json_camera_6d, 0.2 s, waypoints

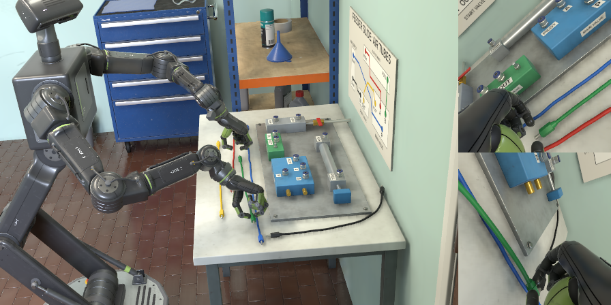R 71 192 1704, 17 99 -2, 98 -16 13, 3, tips 18 33 107, 18 57 108, 7 45 63, -10 43 56, -22 42 51. L 25 -6 2081, -1 89 45, -100 -2 0, 11, tips 17 -28 106, 17 -66 108, 6 -44 74, -10 -40 66, -21 -39 60. Base. Camera 1802, -8 -89 -46
{"right": {"position": [0.071, 0.192, 1.704], "rotation": [-0.125, 0.043, 0.991, 0.978, -0.162, 0.131], "gripper": 0.003, "thumb": [0.018, 0.033, 0.107], "index": [0.018, 0.057, 0.108], "middle": [0.007, 0.045, 0.063], "ring": [-0.010, 0.043, 0.056], "little": [-0.022, 0.042, 0.051]}, "left": {"position": [0.025, -0.006, 2.081], "rotation": [-0.006, 0.453, -0.891, -1.000, -0.015, -0.001], "gripper": 0.011, "thumb": [0.017, -0.028, 0.106], "index": [0.017, -0.066, 0.108], "middle": [0.006, -0.044, 0.074], "ring": [-0.010, -0.040, 0.066], "little": [-0.021, -0.039, 0.060]}, "base": [0.000, 0.000, 0.000]}

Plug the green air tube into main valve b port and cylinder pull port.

{"right": {"position": [0.055, 0.204, 1.704], "rotation": [-0.065, 0.123, 0.990, 0.988, -0.130, 0.081], "gripper": 0.000, "thumb": [0.020, 0.053, 0.095], "index": [0.022, 0.039, 0.097], "middle": [0.007, 0.045, 0.062], "ring": [-0.010, 0.043, 0.057], "little": [-0.021, 0.041, 0.052]}, "left": {"position": [0.026, -0.005, 2.077], "rotation": [0.008, 0.453, -0.891, -1.000, -0.010, -0.014], "gripper": 0.011, "thumb": [0.017, -0.028, 0.107], "index": [0.018, -0.066, 0.108], "middle": [0.006, -0.044, 0.074], "ring": [-0.010, -0.040, 0.066], "little": [-0.021, -0.039, 0.060]}, "base": [0.000, 0.000, 0.000]}
